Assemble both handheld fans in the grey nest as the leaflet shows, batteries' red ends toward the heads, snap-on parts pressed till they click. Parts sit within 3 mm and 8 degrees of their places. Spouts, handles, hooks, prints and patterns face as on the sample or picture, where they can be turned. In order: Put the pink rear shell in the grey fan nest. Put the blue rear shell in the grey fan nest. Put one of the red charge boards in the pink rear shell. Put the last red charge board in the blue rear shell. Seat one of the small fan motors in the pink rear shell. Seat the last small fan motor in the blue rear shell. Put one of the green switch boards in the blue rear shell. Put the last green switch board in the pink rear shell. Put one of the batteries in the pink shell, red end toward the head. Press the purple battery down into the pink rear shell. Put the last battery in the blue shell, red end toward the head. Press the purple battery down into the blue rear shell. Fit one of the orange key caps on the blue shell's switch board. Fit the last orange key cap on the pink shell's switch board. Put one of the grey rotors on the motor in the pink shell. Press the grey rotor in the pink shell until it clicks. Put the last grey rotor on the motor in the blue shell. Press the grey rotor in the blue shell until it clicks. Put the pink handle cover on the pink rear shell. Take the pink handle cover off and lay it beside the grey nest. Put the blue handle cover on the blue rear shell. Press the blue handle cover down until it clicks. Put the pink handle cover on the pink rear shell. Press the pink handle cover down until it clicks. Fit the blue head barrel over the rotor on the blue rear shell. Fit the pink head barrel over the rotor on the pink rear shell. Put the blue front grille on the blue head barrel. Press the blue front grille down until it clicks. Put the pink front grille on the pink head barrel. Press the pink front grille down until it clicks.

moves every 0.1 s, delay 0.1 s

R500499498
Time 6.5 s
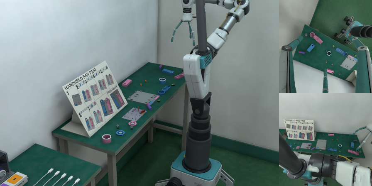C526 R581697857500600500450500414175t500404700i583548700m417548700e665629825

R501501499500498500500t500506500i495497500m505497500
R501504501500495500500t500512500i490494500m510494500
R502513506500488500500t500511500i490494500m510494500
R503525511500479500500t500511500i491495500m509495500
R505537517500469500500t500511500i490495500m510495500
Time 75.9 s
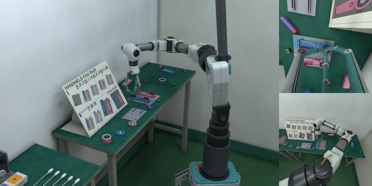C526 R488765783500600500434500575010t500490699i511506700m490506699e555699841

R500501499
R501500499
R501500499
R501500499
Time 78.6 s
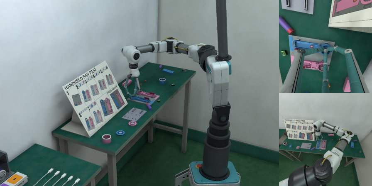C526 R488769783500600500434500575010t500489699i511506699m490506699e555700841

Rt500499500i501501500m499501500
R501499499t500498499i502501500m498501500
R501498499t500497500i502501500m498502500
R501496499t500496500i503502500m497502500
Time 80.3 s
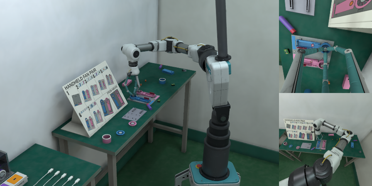C526 R488766782500600500434500575009t500490700i510505700m490506699e555699841

R501503499t500506498i491495497m508495497
R501504499t500501500i499499500m501499500
R501504499t500504499i496497499m504498499
R501505499t500507497i492496497m507496497
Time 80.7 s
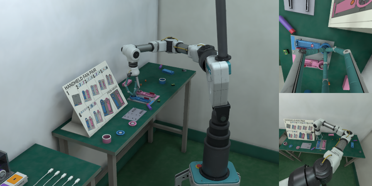C526 R488767782500600500434500575001t500493699i506503698m493504698e555700841

R501506499t500505498i495497498m506497498
Rm504498499
hold
Ri495496498m505497498
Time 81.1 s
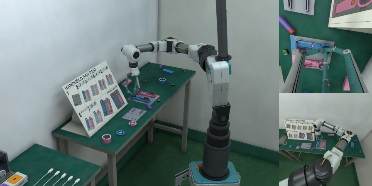C526 R488767782500600500434500575000t500494698i505503698m494504698e555700841

hold
Rt500504499m506497498
Rt500505499i494496498m507496498
hold
R501503499t500503499i496497498m505497498
R501499499t500501500i499499500m501499500
R501493499t500499500i501500500m499500500
R504484499t500498500i501501500m498501500e502492502
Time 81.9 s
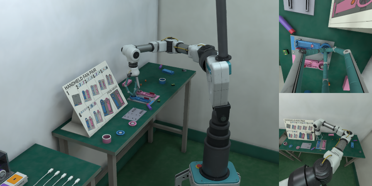C526 R488767782500600500434500575001t500494698i506504698m493504698e555700841

R509479497t500500499i499500500m500500499
R521482495500499500500t500498500i501501500m499501500
R534490492500498500500t500491501i508504501m493504501
R547496488500496500500t500487501i512506501m489506501
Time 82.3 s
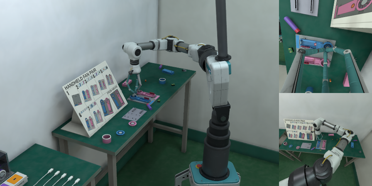C526 R493762781500600500434500575008t500489698i508505698m491505698e557697842

R557499486500496500500t500490501i510505501m491505501
R564501484500495500500
R566502484500495500500
R564502485500495499500
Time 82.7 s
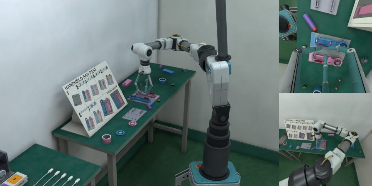C526 R512762777499600500430499571028t500479699i518510699m482510699e566696847

R559504486500496499500t500499500
R547507489500497499500
R534511491
R520512495500498499500
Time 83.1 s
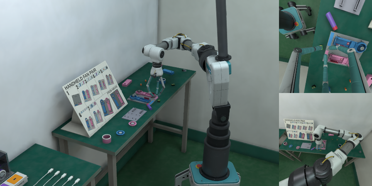C526 R528764773499600500427499568029t500479699i518510699m482510699e573695849

R510511497
R504507498
hold
R501501499
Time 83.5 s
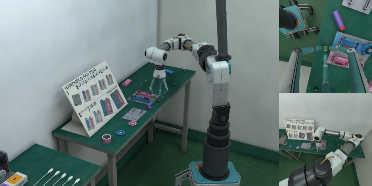C526 R531768772500600500426500567029t500479699i518510699m482510699e574696849

hold
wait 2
R501501499
R501503499
R501508500500501500500
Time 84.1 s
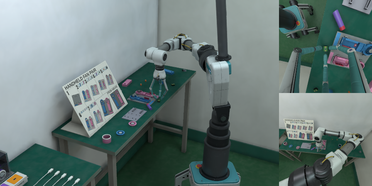C526 R531768772500600500426500567029t500479699i518510699m482510699e574696849

R501511500
R501511500
R501509499
hold
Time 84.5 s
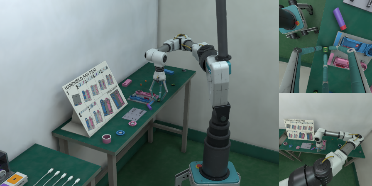C526 R531772773500600500427500568029t500479699i518510699m482510699e574697850

hold
hold
Rt500502500i498499500m501500500
Rt500504500i496498500m503499500
Rt500504500m503498500
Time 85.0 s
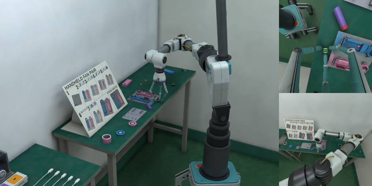C526 R531773773500600500427500568027t500480699i517510699m483510699e574697849

Rt500504500i496498500m503498500
Rt500504500i496498500m503498500
Rt500500501i501500500m503498501
Rt500499500i501500500m499501501
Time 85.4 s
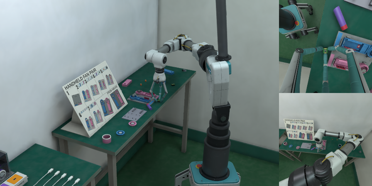C526 R531773773500600500427500568020t500484700i514509700m486508699e574697849

Rt500505498i494496498m503498498
Rt500509497i488493496m509495496
Ri490494497m508496497
hold
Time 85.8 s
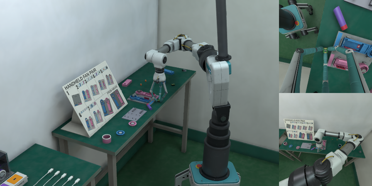C526 R531773773500600500427500568016t500485699i512508699m488507698e574697849

Ri492493497
Ri492492497m506496498
hold
Rt500507498
Rt500508498i491492496
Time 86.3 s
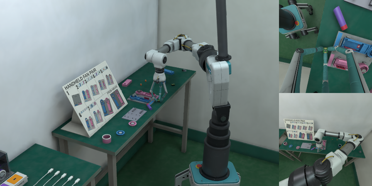C526 R531773773500600500427500568016t500485699i512508699m488507698e574697849

Rm507496498
R501496499t500507498i492492496m506497498
R501492499t500506498i493492497m505498499
R498483500500501500500i494493497m504498499
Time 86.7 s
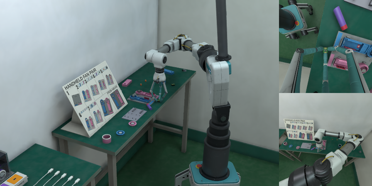C526 R531772773500600500427500568016t500485699i512508699m488507698e574697850

R494474501499502501500t500505498m503498499
R483471502498504502500i495493498
R471474505497507502500t500505499e500491501
R458482507496509503500
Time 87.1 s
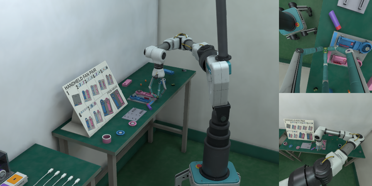C526 R526764774499600498429500571017t500484699i513507700m488507699e574695850

R447490510494511504500i494494497m502499499
R443495511493512504500
R443498511493512504500
R450502509494511504500
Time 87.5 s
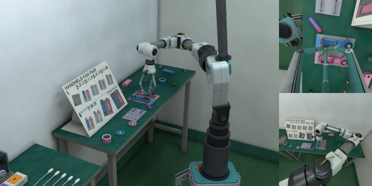C526 R510762776495600492438503578017t500484699i513507699m488507698e572695849

R461507507496509504500
R475510504498506503500m502498500
R487511502
R495509500
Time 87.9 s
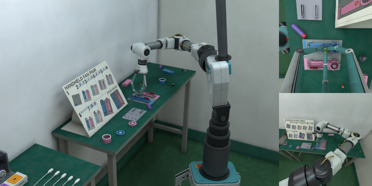C526 R497765779491599488446505584017t500484699i513507699m487507699e569697848

R499506500
hold
R501501499
hold
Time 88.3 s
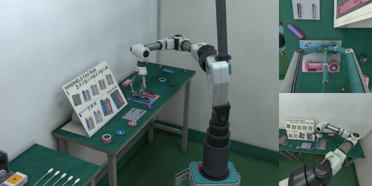C526 R497767779491599488446505584017t500484699i513507699m487507699e569697848

hold
hold
R500499499500501499500
R500499499500501497500
R500500499501501496500
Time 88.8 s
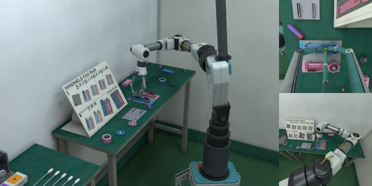C526 R496767779492599488446505584017t500484699i513507699m487507699e568697847

R500500498501501496500
R500501498501501497500
R501502499
R501503499
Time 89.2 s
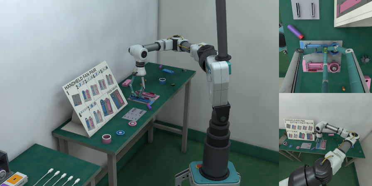C526 R496767779495599489447507585017t500484699i513507699m487507699e566698846

R501503499
hold
R501500499
hold
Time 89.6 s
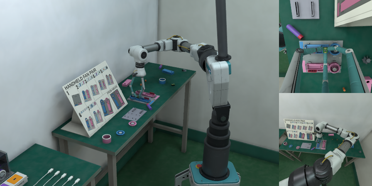C526 R497769779495599489448507585017t500484699i513507699m487507699e566699846

hold
Rt500503499i498497499m501499499
R501498499t500501500i500500501m500500501
Rt500499500i501500500m499501500
Rt500498500i501501500m498501500
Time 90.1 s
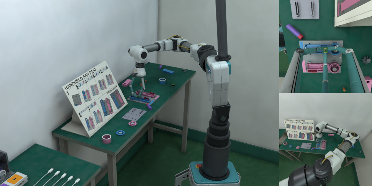C526 R497768779495599489448507585019t500483700i514508700m487507700e566698846

Rt500497499i502501499
Rt500497500i502501500m497501500
Ri503501500m497502500
Ri502501500
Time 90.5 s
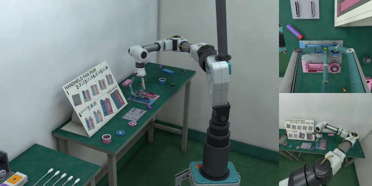C526 R497768779495599489448507585025t500480699i516509699m484509699e566698846

hold
hold
R501497499
R501495499
R501494499
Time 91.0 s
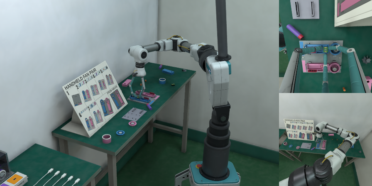C526 R497768779495599489448507585027t500480700i517510699m483510699e566698846

R501493499
R501494499
hold
hold
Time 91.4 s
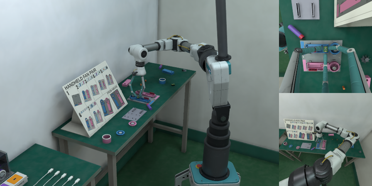C526 R497766779495599489448507585027t500480700i517510699m483510699e566698846

hold
R502494500
R504489502500501500500t500499500i501501500m499501500
R511485508500503500500
R519484516501506499500
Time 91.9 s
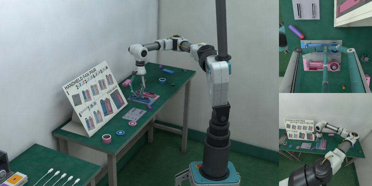C526 R497765779495599489448507585029t500479700i518510699m482510699e567697847

R530489526501509498500
R539494534502511498500
R546500539502513498500
R549502542502514498500
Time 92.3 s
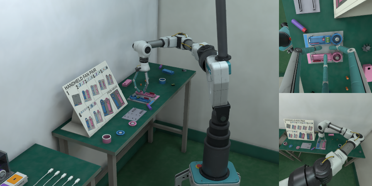C526 R505762786496599491455507589029t500479700i518511699m482511699e576694850

R550502543502514498500
R551502543502514497500
R551502543502515497500
R551503543502515497500e568475497
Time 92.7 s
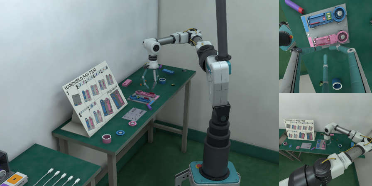C526 R521763801496600493470505595030t500479700i518511699m482511699e598687854

R551503544502515498500e569477492
R551503544502515498500
R551503543502515498500
R550502543503514498500
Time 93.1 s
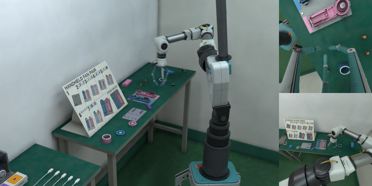C526 R539764817498600496489504599030t500479700i518511699m482511699e626677851

R548502541503514498500e556481480
R545502538503513499500e549485479
R536502531502510499500
R527502523501507499500
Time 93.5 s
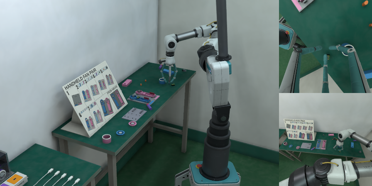C526 R555766831499600499504501600030t500479700i518511699m482511699e642671844

R516503514501505499500
R508505507
R504504502
hold
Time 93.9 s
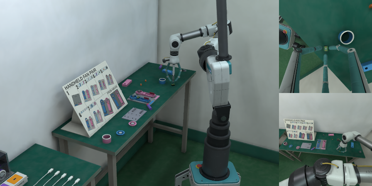C526 R560767836500600500510500600030t500479700i518511699m482511699e646670842

R501501499
hold
hold
hold
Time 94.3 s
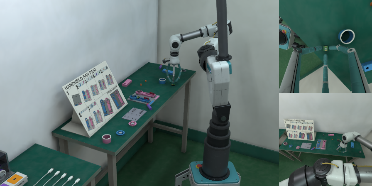C526 R560768836500600500510500599030t500479700i518511699m482511699e645670842

hold
R501500499
R501503499
R501507499
R501511499
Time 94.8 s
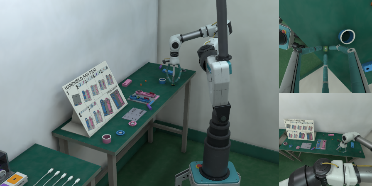C526 R560769836500600500510500599030t500479700i518511699m482511699e645670843

R500510499
R500508499
hold
hold
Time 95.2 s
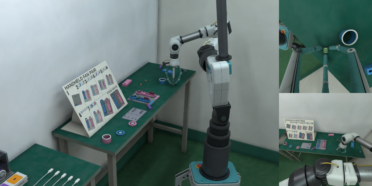C526 R560772836501600500510500599030t500479700i518511699m482511699e644670843

R501500499
Rt500503500i498499500m502499500
Rt500505500i496498500m504498500
Rt500505500m504498500
Rt500505500i496498500m504498500
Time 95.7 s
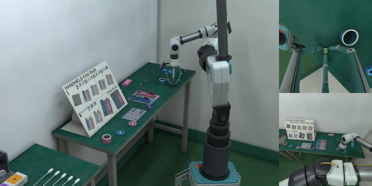C526 R560773836500600500510500599023t500483700i515509699m484509699e644670843

Rt500505500i496498500m504498500
Rt500501500i501500500m504497500
Rt500504498i496497498m504497498
Rt500508497i490493496m508495496
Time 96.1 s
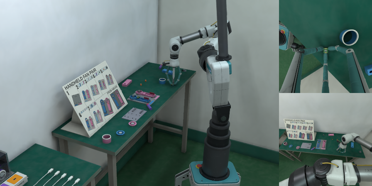C526 R560773836500600500510500599019t500485700i515509700m487507700e644670843

Rt500510497i486492495m510494496
Rt500509497
Rt500509497i488491496m509495497
hold
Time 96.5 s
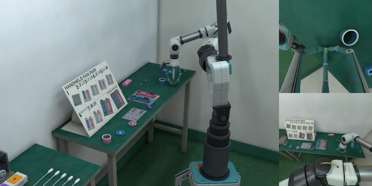C526 R560773836500600500510500599015t500487699i513509699m489506699e644670843

hold
R500496499t500507497i491492496m508497497
R500493498500499501500t500506498i493492497m506498498
R497493496500498501500i494493497m505498498
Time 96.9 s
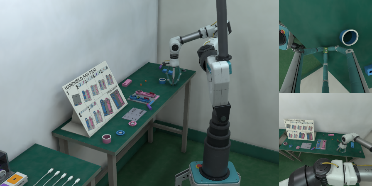C526 R560772836500600500510500600015t500486699i513508699m489507699e644670843

R492494493499497501500t500505499m504498499
R482494486499493501500e485509509
R472493478498489501500t500505499i494495497m503498499e475513514
R463491471498486502500e464516516
